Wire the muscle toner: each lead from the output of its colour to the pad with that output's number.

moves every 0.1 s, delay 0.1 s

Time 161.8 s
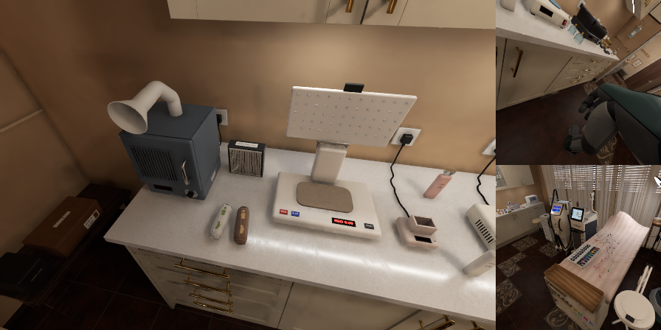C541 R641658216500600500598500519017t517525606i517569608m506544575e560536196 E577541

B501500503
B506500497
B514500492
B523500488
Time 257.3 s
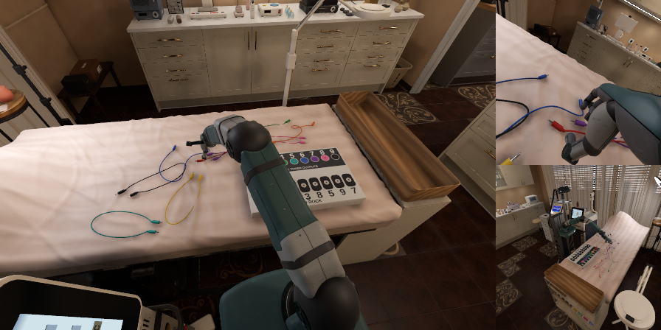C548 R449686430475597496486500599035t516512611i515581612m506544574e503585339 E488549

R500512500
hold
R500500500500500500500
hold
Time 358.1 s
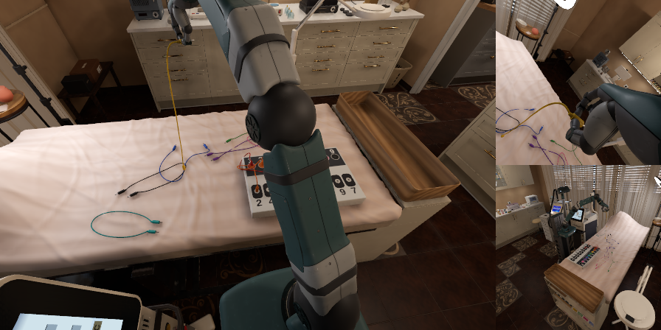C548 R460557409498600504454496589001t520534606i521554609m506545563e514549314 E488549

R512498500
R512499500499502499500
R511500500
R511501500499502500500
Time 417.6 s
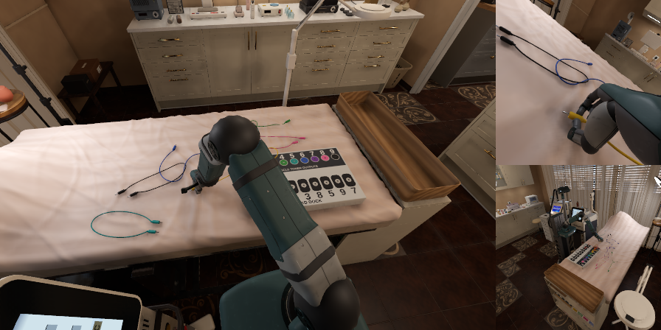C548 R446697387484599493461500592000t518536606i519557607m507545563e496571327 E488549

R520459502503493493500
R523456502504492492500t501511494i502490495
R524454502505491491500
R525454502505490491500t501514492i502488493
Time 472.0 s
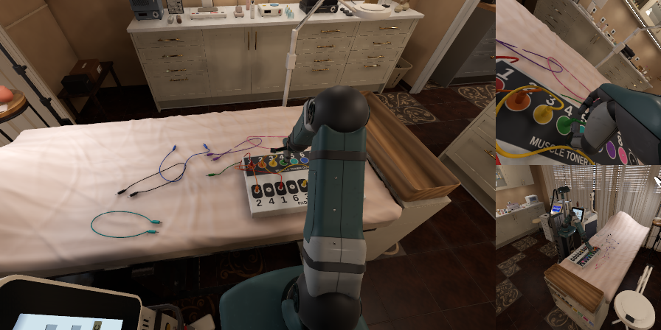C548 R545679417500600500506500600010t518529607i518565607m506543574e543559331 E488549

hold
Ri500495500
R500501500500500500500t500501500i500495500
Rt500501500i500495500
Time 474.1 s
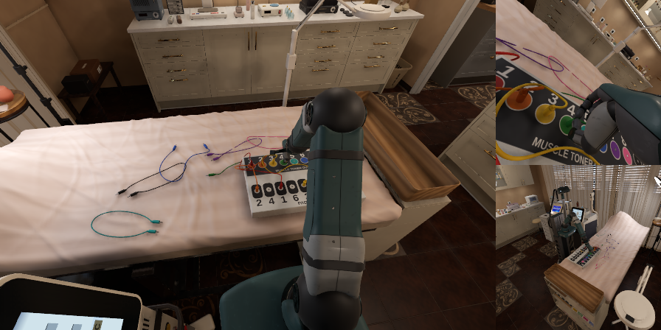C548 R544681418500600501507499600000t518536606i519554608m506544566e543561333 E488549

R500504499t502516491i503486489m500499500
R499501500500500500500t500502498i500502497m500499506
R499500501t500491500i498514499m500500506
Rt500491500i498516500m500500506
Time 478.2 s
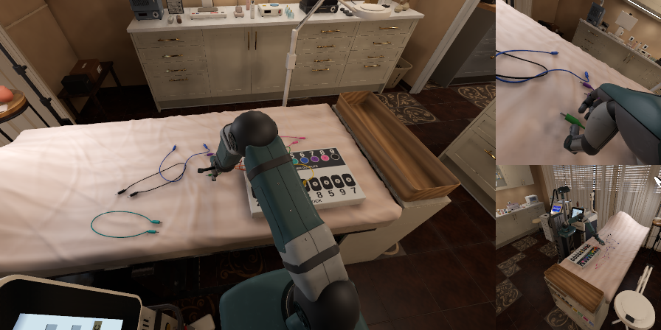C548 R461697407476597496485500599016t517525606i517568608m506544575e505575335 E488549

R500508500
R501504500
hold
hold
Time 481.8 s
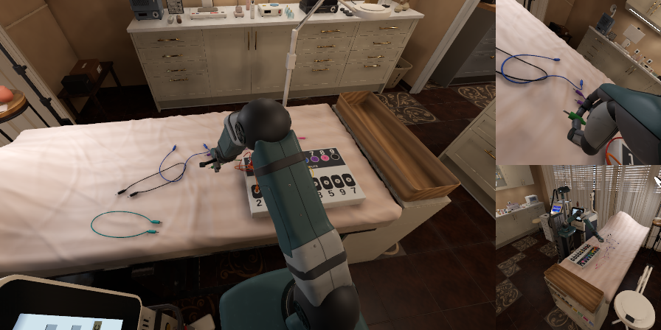C548 R468680405489599497470499595000t518535606i519555608m507545563e510562328 E488549

R517462493505486489500
R517462493505486489500
R518464493505486489500
R520467492506486489500
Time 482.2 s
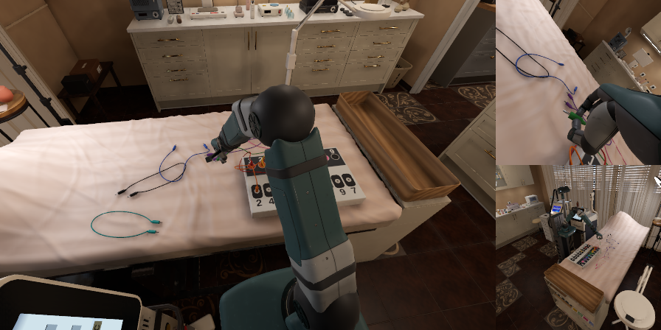C548 R475663402506600504451499587000t518535606i519555608m507545563e516550318 E488549

R523472491507487489500
R526478490508488490500
R532489488509488489500
R538500486510489489500
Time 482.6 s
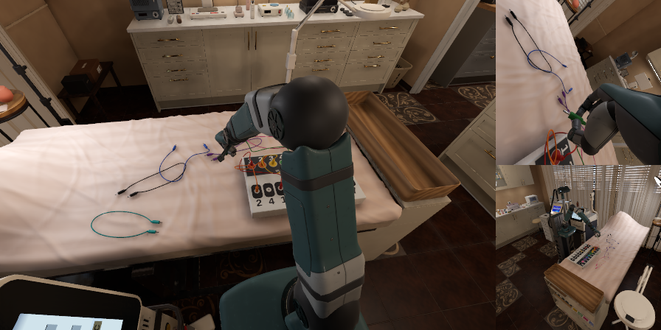C548 R486651398519597518434499575000t518535606i519555608m507545563e523542307 E488549

R542512483511491489500
R544520481511493490500
R545523480511495490500
R546523479511497490500
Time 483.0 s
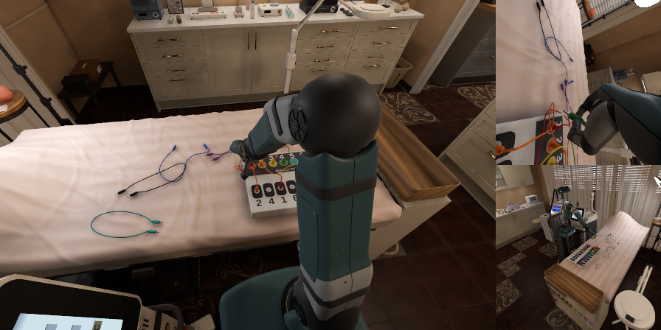C548 R505656391532587539424499564000t518535606i519555608m507545563e529539303 E488549

R544523478511498490500
R541524478511499491500
R533526483508500493500
R524527489506501495500
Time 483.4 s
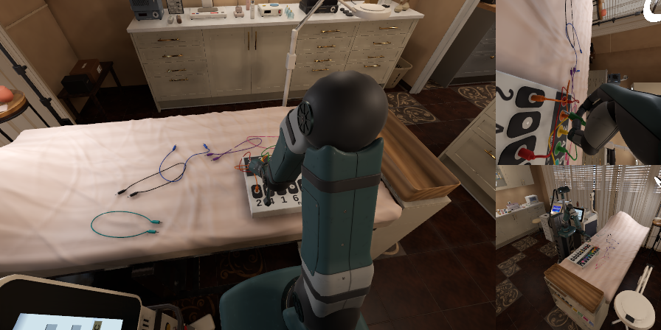C548 R523666382541574553422499562000t518535606i519555608m507545563e531542310 E488549

R513524494
R505519498
R501511500
hold
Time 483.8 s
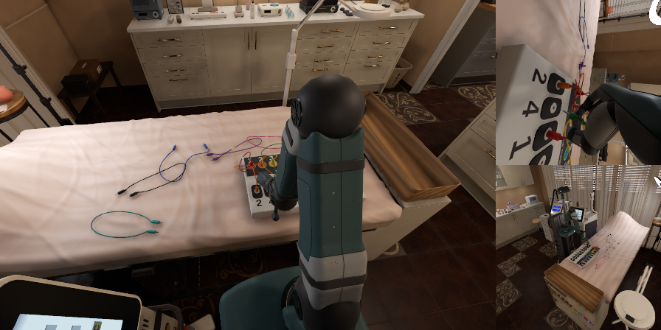C548 R528674379544571555422499563000t518535606i519555608m507545563e531548318 E488549

hold
hold
Ri505478483
R500501500
R500506503500500499500
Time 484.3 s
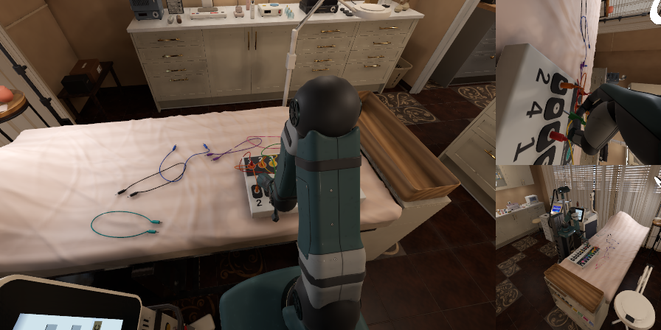C548 R528675380544571555422499563000t518535606i519555608m507545563e531548319 E488549

R500512507
R500513509
R500511508
R500507506
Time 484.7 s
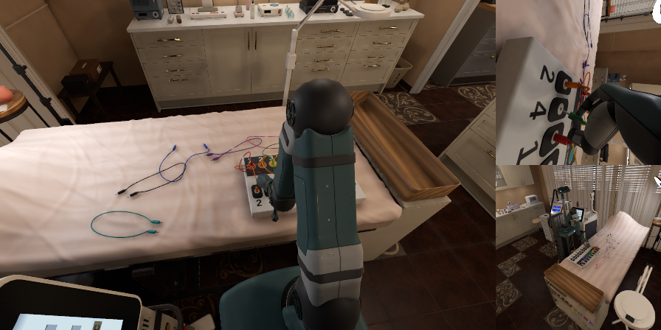C548 R528679382544571555422500563000t518535606i519555608m507545563e531552324 E488549

R500505505
R500503503
hold
hold
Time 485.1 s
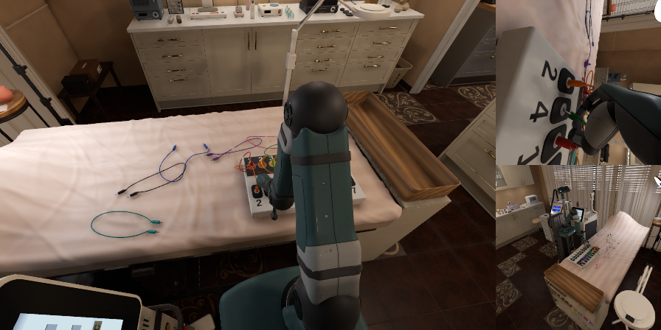C548 R528682384544571555422500563000t517535606i519555608m507545563e530554326 E488549

hold
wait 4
R499503500t503521488i505479484
R499504499500499500500t503517491i504482487m500501499
R498502498t502513494i503485490
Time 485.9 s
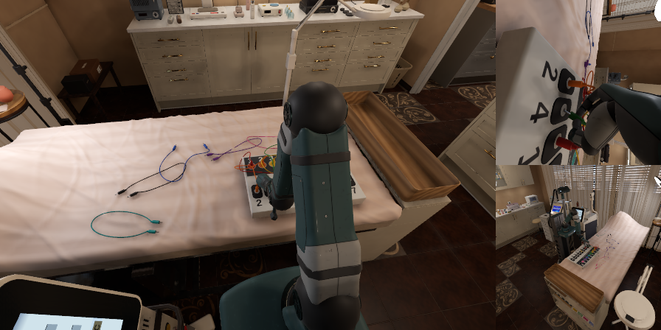C548 R527682384544571555422500563000t517535606i519555608m507545563e530555327 E488549

R498500496t502509496i503489493
R497500495500499500500t502509496i502491495
R497500494t502508497i502492496
R497499494500499500500t502507497i502493496
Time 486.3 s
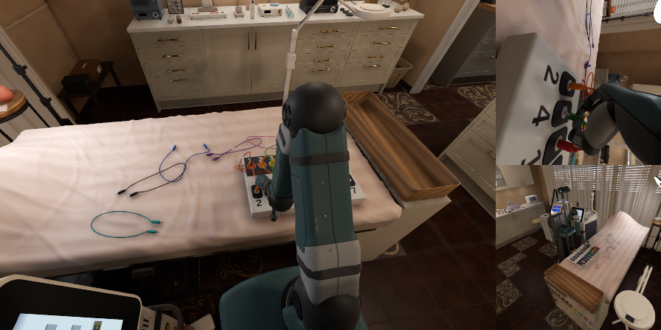C548 R526682383544571556421500562001t516535606i519555608m507546562e530554326 E488549

R497500493t502506497i501493496
R497500493500499499500i500493497
R497500493t501505498i500494497
R498500495500499500500
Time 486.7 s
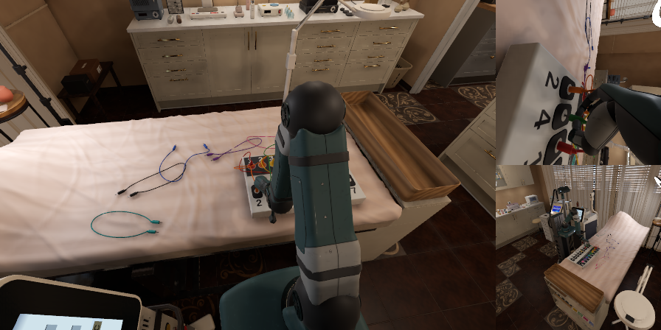C548 R525681381543571556421500561001t517534606i519556609m507546562e529554325 E488549

Rm500499501
R500501499
hold
Rt502507497i502492496m500500502
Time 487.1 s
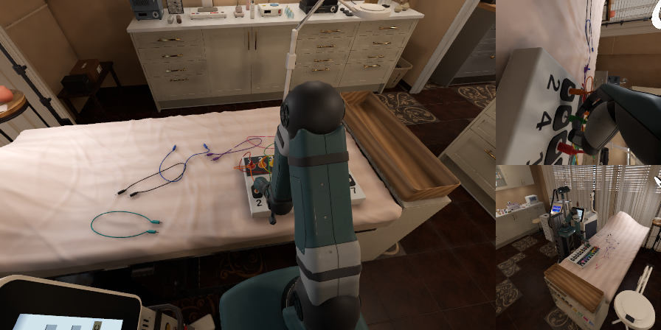C548 R525681380543571557420500560001t517534607i518556609m507545563e529554325 E488549

Rt502514493i503486491
R499502499t504521487i505479485
R499503499t504524484i505477481
R500504499m500500499
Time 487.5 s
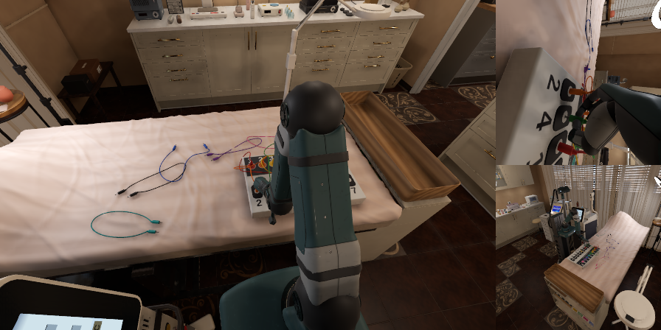C548 R525681380543571557420500560001t516535606i519556609m507545565e529554326 E488549

R500505499
R500506499
R500505499m500500499
hold
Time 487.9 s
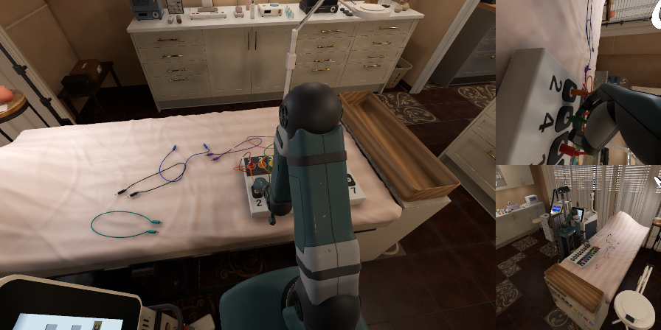C548 R524682380542571557420499560001t516535606i518556609m507545564e528555327 E488549

hold
R500503499t504521487i505479484
R500502500t503512493i503489491m500499505
R500501500t502500500i500503497m500500506
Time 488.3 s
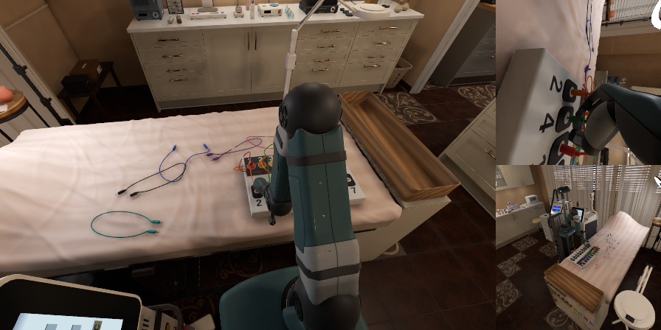C548 R524682380542571557420499560000t516535606i518556609m507545563e528555327 E488549

R500500500500500500500t501495500i499508498m500498508
R501498501497503503500t502494500i499509499m500498505
R502495501493506506500t501494501i499508501m500499504
R503492501490508508500t500498500i499506500
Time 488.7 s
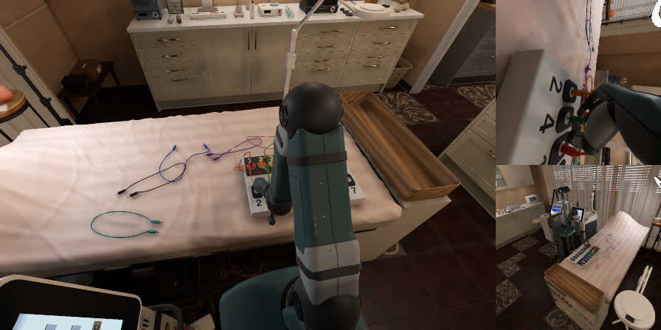C548 R524682380542574553422499563008t517530606i518563607m507542571e529552324 E488549

R503492501489510509500i500503500m499501503
R502493502490511510500t500501500i500499501
R502494502490512510500i500497501
R502495501491513510500i500497500
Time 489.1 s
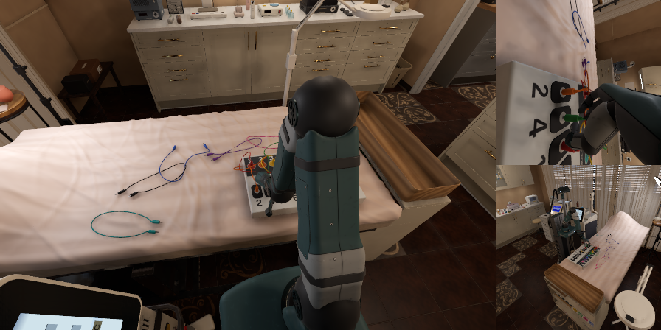C548 R525680380538585537431499572011t517529606i517567607m506543574e531548319 E488549

R501496500492513510500m500501500
R501498500493513510500
R501499501494514510500
R501499501494514510500
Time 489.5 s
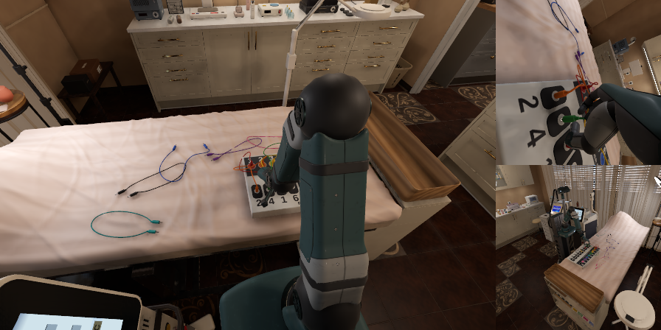C548 R525679379530594519446500584009t518530607i518565608m506544574e532546316 E488549

R501499500495514510500
R501499500496515510500
R500499500496515510500
R500499500497514510500m501500501
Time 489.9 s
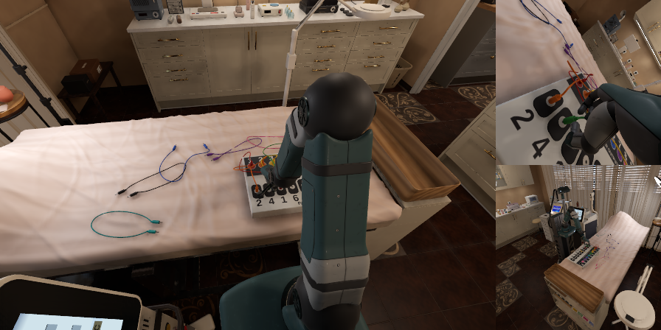C548 R525678379517598506466500594009t518530607i518565608m506544574e533545315 E488549

R501499500498514510500
R501500500498512509500
R501500499499510507500
hold
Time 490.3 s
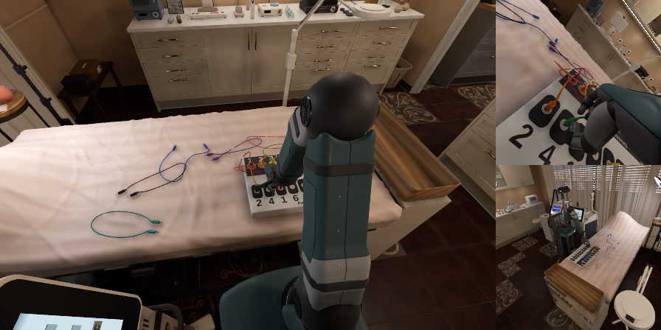C548 R525678379504600500486500599009t518530607i518564608m507544575e534545315 E488549

R500500500500501501500m499500500
hold
Rm499500499
hold
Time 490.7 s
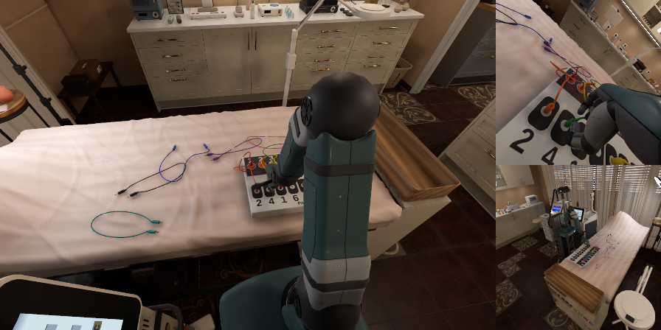C548 R525678379500600500490500600009t518530607i518564608m506544574e534545315 E488549

Rt500505500i501495500
R501500499500501500500
R502500499i501495500
R502500500500501500500i500495500
Ri500495500
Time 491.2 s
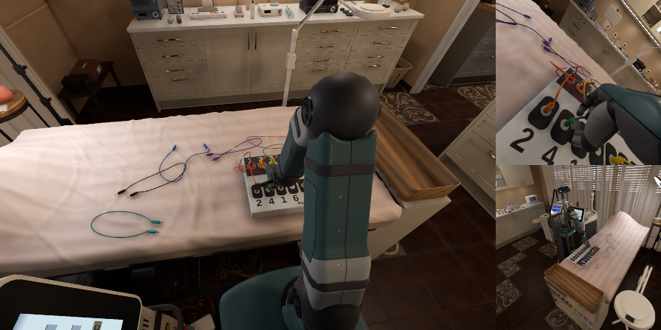C548 R525678379500600500491500600003t518534607i519560608m506544574e534545314 E488549

R500501500t500501500i500495500
Rt500502500i501495500
R499503500500500500500t500503500i501495500
R499504500t500504499i501495499
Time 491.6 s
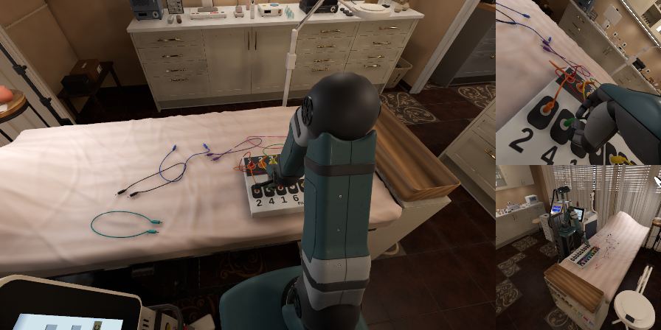C548 R525678379500600500492500600000t518536607i519555608m506543574e534545315 E488549

R499504500t500499500i500495499
R499505499t501508495i501491494m500500499
R499506499t502517489i503484488m500500497
R499507499t503524483i505479482
